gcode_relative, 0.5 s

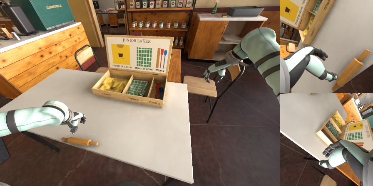R 664 -184 1008, 11 -25 -96, 15 96 -23, 20, tips 12 23 105, 18 55 105, 4 56 105. L 316 431 858, -28 20 -94, -96 -12 26, 58, tips 13 -4 105, 18 -75 105, 4 -74 105. Base. Head 17 36. Camera 157 28 1346, 68 24 -70, 29 -95 -5

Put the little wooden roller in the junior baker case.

T1 G91 G1 X0.0 Y0.0 Z0.0 A0.0 B0.0 C0.0 S19.4
T2 G91 G1 X-25.9 Y4.5 Z-23.1 A0.8 B0.4 C3.8 S57.3
